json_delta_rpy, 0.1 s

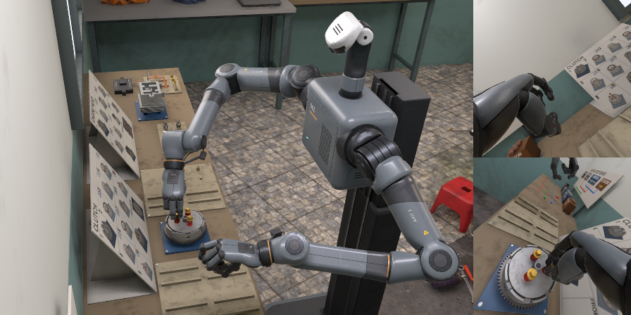R 549 -46 95, 1 5 -100, 27 96 5, 3, tips 17 38 123, 24 55 124, 6 60 125, -13 42 59. L 528 307 198, 64 -12 -75, -74 14 -66, 13, tips 17 -26 108, 26 -67 110, 6 -44 75, -13 -40 67. Base. Camera 732 1221 1154, -23 -80 -55, -97 25 4

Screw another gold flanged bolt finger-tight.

{"right": {"position": {"x": -0.2, "y": 1.0, "z": -0.1}, "rotation": {"roll": 0.0, "pitch": 0.2, "yaw": -8.2}, "grip": 0.00, "thumb": {"thumb_x": 0.4, "thumb_y": 1.0, "thumb_z": -1.0}, "middle": {"middle_x": 0.0, "middle_y": -1.0, "middle_z": -0.5}, "ring": {"ring_x": -0.1, "ring_y": 0.8, "ring_z": -0.9}}}
